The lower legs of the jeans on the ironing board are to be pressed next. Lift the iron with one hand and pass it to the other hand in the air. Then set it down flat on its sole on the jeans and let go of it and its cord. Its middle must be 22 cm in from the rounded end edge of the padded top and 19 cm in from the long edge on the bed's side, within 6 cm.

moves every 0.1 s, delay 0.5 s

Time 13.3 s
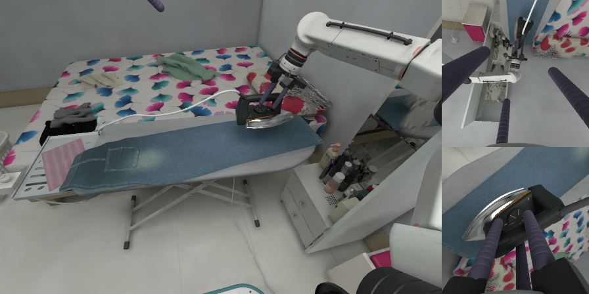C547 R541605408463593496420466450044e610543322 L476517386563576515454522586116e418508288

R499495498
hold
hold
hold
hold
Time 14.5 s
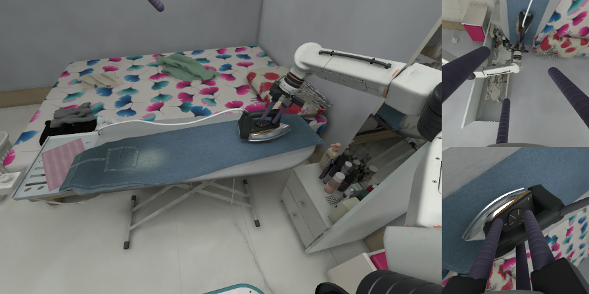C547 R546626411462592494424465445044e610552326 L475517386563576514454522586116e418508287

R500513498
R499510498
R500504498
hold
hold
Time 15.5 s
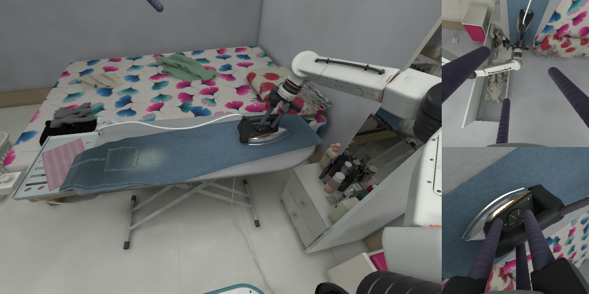C547 R546632412462592494424465445044e610554327 L475517386563576515454522586116e418508287

hold
hold
hold
R500498498499500500528 L499499498
hold
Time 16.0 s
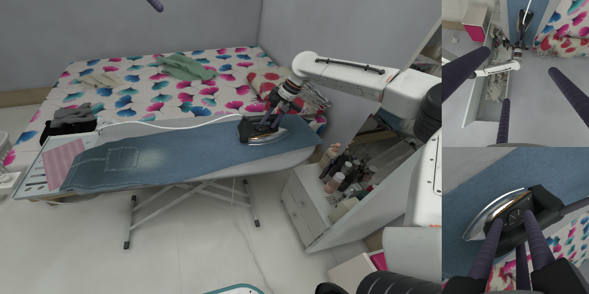C547 R546632412462592494424465445044e610554327 L475517386563576515454522586116e418508288

hold
hold
R499498499
hold
R500498499
R503490500
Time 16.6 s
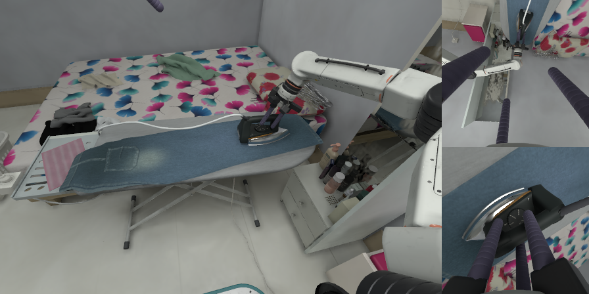C547 R546632411462592494424465445047e610554327 L475517386563576515454522586116e418508288

R508479500
R512468501500500500503e502494496
R515460501500500500531e502492496
R516458501e500489496
R516459502500500500519e497489498
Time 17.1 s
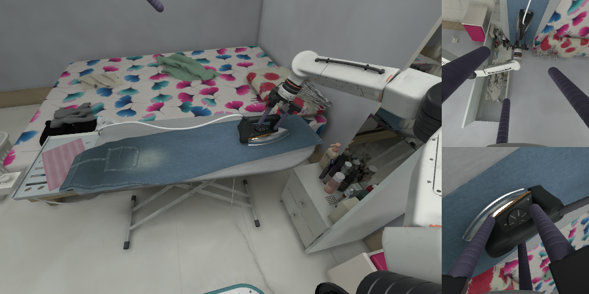C547 R546632411462592493424465446072e610554327 L475517386563576515454522586116e418508288

R512467501e496492500
R508477500
R504487500
hold
hold
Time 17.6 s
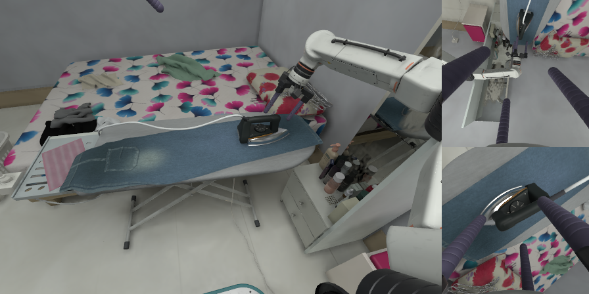C547 R553615413462592494424465446103e612549324 L475517386563576515454522586116e418508288

hold
hold
hold
R498499499
hold
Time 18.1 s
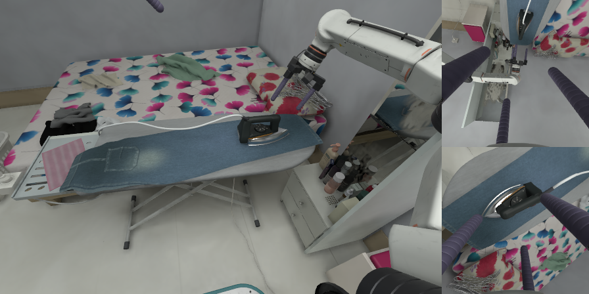C547 R557605413461592494424464446116e611546323 L475517386563576515454522586116e418508288

hold
hold
hold
hold
hold
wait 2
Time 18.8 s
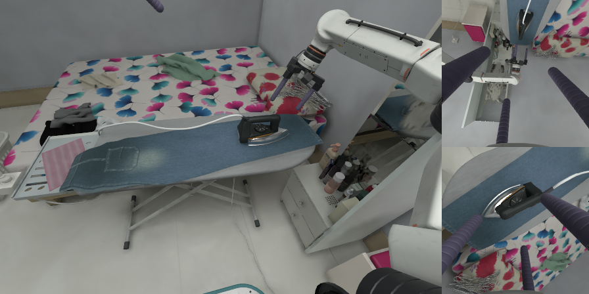C547 R557605414462592493424464446116e611546323 L475517386563576515454522586116e418508288

hold
hold
hold
hold
hold
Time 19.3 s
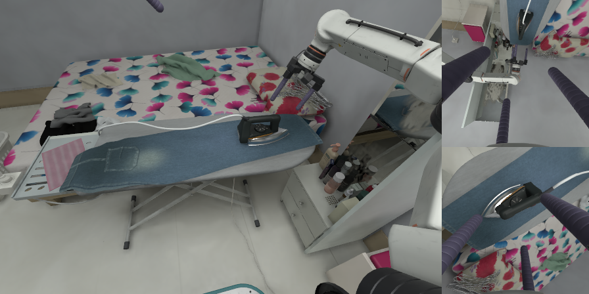C547 R557605414462592494424464446116e611546323 L475517386563576515454522586116e418508288

done
